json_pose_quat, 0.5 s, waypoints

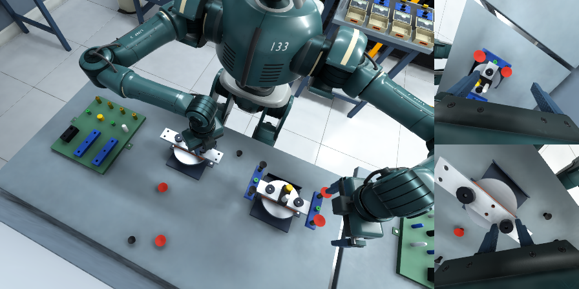R 341 -37 101, -2 1 -100, -82 57 3, 37. L 407 346 216, -1 1 -100, 94 33 -1, 110. Base. Camera 629 108 757, -44 -15 -89, -43 90 6
{"right": {"position": [0.341, -0.037, 0.101], "rotation": [0.006, 0.464, -0.886, -0.011], "gripper": 0.037}, "left": {"position": [0.407, 0.346, 0.216], "rotation": [0.006, -0.577, -0.817, 0.001], "gripper": 0.110}, "base": [0.000, 0.000, 0.000]}

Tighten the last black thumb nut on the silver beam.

{"right": {"position": [0.341, -0.037, 0.102], "rotation": [0.010, 0.218, -0.976, -0.011], "gripper": 0.016}}
